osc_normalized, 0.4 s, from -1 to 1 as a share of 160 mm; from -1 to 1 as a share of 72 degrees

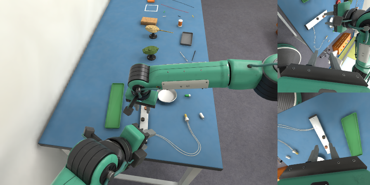R 725 6 103, 6 -7 -100, 74 67 0, 36. L 556 93 237, 18 -69 -70, 18 -68 72, 40. Camera 378 207 727, 54 -29 -79, -51 -86 -3

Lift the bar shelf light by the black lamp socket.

[0.001, 0.010, -0.194, 0.000, 0.000, 0.003, 0.34, 0.000, 0.000, 0.000, 0.000, 0.000, 0.000, 0.27]
